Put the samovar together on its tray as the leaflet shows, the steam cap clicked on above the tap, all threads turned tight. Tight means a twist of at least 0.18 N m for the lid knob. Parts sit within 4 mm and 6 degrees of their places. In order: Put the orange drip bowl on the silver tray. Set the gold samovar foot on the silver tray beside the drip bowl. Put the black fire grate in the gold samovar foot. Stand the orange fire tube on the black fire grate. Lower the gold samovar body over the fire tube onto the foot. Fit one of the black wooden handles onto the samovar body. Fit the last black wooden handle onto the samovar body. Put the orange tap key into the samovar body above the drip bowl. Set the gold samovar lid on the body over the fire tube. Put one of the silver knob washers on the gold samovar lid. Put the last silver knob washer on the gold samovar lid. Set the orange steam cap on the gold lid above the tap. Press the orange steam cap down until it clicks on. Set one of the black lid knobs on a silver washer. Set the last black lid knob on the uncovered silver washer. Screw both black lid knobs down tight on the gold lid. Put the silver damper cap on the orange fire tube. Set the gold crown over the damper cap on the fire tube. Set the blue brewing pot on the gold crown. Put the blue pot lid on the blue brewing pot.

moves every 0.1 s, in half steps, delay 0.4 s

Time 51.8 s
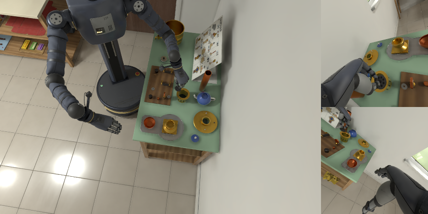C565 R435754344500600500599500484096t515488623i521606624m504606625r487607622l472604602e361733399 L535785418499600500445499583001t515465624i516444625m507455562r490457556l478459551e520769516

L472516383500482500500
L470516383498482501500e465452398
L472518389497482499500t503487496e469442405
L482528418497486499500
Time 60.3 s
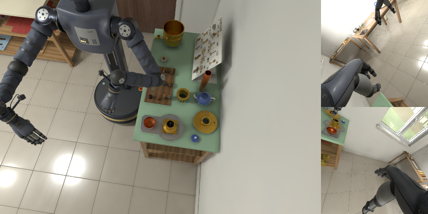C565 R340754328500600500576500435096t515488623i521606624m504606625r487607622l472604602e305733413 L434754363500600500557500582011t515472624i515434626m506457574r490460566l479461559e499758412

B569500500
B568500500
B567500500
B563500500
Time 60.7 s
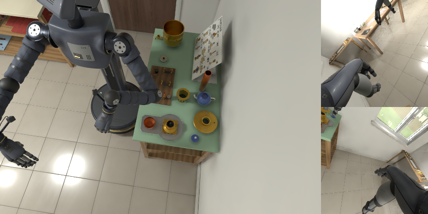C565 R336754303500600500576500435096t515488623i521606624m504606625r487607622l472604602e301733392 L429754338500600500557500582011t515472624i515434626m506457574r490460566l479461559e496758391

B558500500
B553500500
B546500500
B538500500
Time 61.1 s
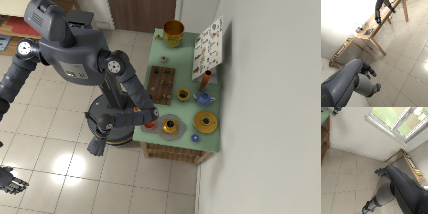C565 R331754270500600500576500435096t515488623i521606624m504606625r487607622l472604602e295733356 L424754305500600500557500582011t515472624i515434626m506457574r490460566l479461559e490758355

B530500500
B522500500
B512500500
hold
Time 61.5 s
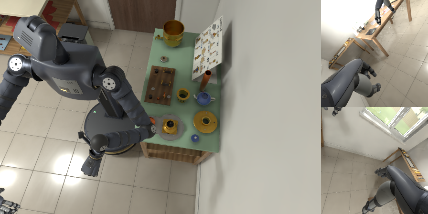C565 R327754250500600501576500435096t515488623i521606624m504606625r487607622l472604602e292733336 L421754285500600500557500582011t515472624i515434626m506457574r490460566l479461559e487758335

R500496506 B500500505
B500500511
B500500519
B500500525
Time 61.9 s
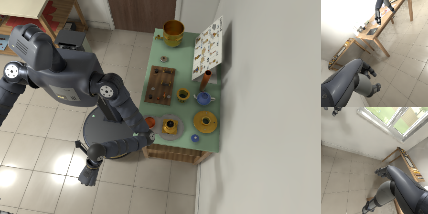C565 R326754244500600501576500435096t515488623i521606624m504606625r487607622l472604602e291733330 L419754278500600501557500582011t515472624i515434626m506457574r490460566l479461559e485758328

R504502499 B500500532
R504498501 L503498501 B500500538
L503498503 B500500544
B500500549
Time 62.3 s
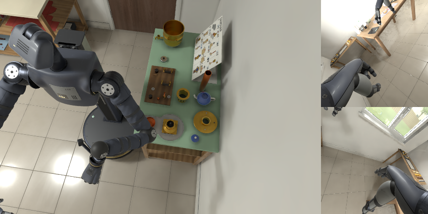C565 R334754241500600500579500439096t515488623i521606624m504606625r487607622l472604602e294733325 L426754280500600500552500585011t515472624i515434626m506457574r490460566l479461559e489758333

B500500554
B500500559
B500500564
R503500501 B500500569
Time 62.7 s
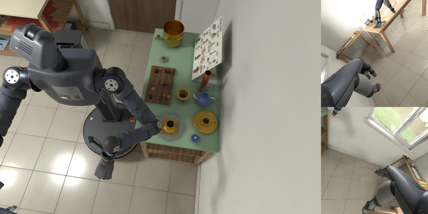C565 R356754235500600500587500450096t515488623i521606624m504606625r487607622l472604602e306733313 L441754286500600500541500591011t515472624i515434626m506457574r490460566l479461559e497758346

L503500501 B500500572
B500500575
B500500578
B500500581
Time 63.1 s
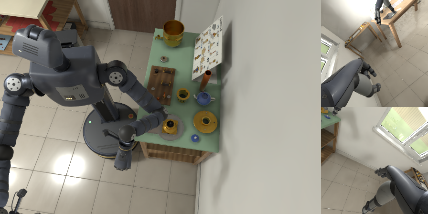C565 R384754231500600500594500465096t515488623i521606624m504606625r487607622l472604602e319733302 L460754296500600500526500597011t515472624i515434626m506457574r490460566l479461559e504758362

R501498502 B500500583
B500500584
B500500585
B500500585
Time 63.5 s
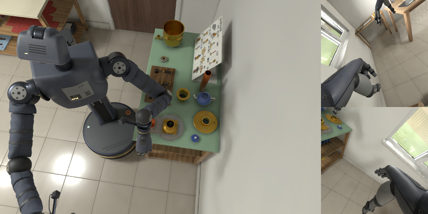C565 R423754234500600500599500487096t515488623i521606624m504606625r487607622l472604602e343733288 L483754314500600500503500600011t515472624i515434626m506457574r490460566l479461559e511758388

B500500585
B500500584
B500500583
B500500581
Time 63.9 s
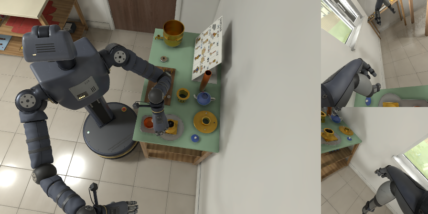C565 R470754250500600500599500516096t515488623i521606624m504606625r487607622l472604602e382733278 L504754344500600500474500597011t515472624i515434626m506457574r490460566l479461559e509758426

B500500578
B500500575
B500500572
B500500568
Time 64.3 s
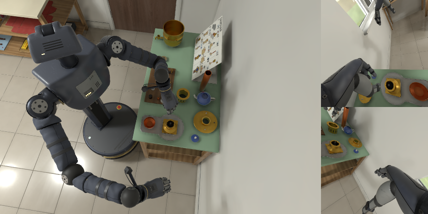C565 R502754271500600500593500537096t515488623i521606624m504606625r487607622l472604602e406733279 L514754370500600500454500589011t515472624i515434626m506457574r490460566l479461559e503758448

R499500498 B500500563
B500500558
B500500554
R497498499 B500500549
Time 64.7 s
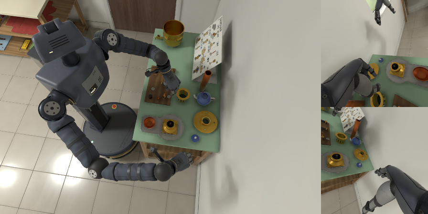C565 R531754302500600500581500559096t515488623i521606624m504606625r487607622l472604602e440733287 L519754401500600500433500574011t515472624i515434626m506457574r490460566l479461559e486758477

L499500498 B500500543
B500500536
R499500498 B500500530
B500500524
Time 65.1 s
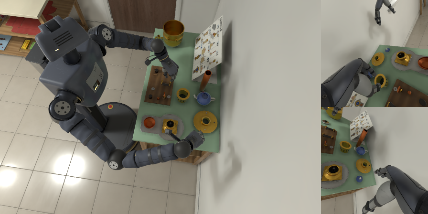C565 R545754327500600500570500572096t515488623i521606624m504606625r487607622l472604602e458733297 L517754422500600500422500562011t515472624i515434626m506457574r490460566l479461559e472758491

R499500498 B500500518
R499500496 L499500496 B500500511
hold
L499498498
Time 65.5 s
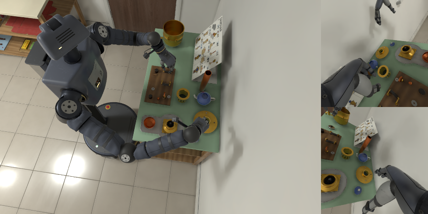C565 R552754341500600500562500578096t515488623i521606624m504606625r487607622l472604602e468733303 L515754434500600500416500554011t515472624i515434626m506457574r490460566l479461559e463758498

hold
hold
hold
hold
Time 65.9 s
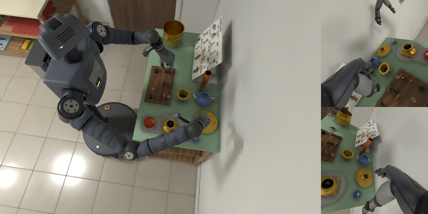C565 R553754344500600500561500579096t515488623i521606624m504606625r487607622l472604602e469733305 L514754436500600500415500553011t515472624i515434626m506457574r490460566l479461559e462758499

R500510500e500510500 L500508500e500510500
R500524500e500524500 L500524500e500526500
R500540500e500540500 L500540500e498540501
R500550500e498546501 L500550500e494546502
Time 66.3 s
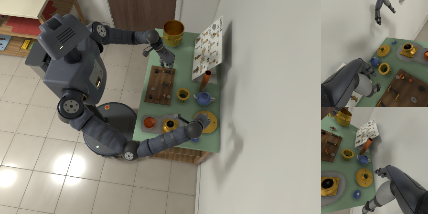C565 R553754344500600500561500579096t515488623i521606624m504606625r487607622l472604602e469733305 L514754436500600500415500553011t515472624i515434626m506457574r490460566l479461559e462758499

R500550500e498546501 L500552500e494544502
R500544500e500542500 L500544500e498542501
R500540500e500540500 L500540500e502540499
R500538500e500540500 L500538500e502540499
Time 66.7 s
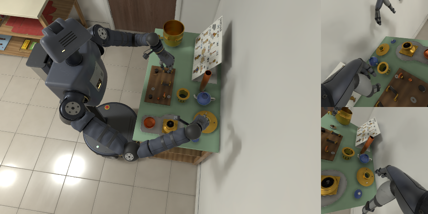C565 R553760344500600500561500579096t515488623i521606624m504606625r487607622l472604602e469738305 L514760436500600500415500553011t515472624i515434626m506457574r490460566l479461559e461763499

R500532500e502536499 L500532500e506538498
R500516500e502524499 L500516500e508524498
hold
R498498501
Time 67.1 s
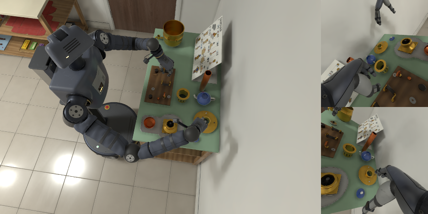C565 R553771344500600500561500579096t515488623i521606624m504606625r487607622l472604602e469749305 L514771436500600500415500553011t515472624i515434626m506457574r490460566l479461559e461775500

hold
hold
hold
Lt500502501i500497501m500500502
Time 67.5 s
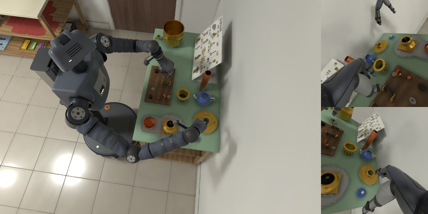C565 R553773344500600500561500579096t515488623i521606624m504606625r487607622l472604602e469752305 L514773436500600500415500553011t515472624i515434626m506457574r490460566l479461559e462778499

Lt500512502i501486502m499501513
Lt500525502i503474501m498486536
Lt500530500i506469499m498455548
Lt500529497i505476497m499439536
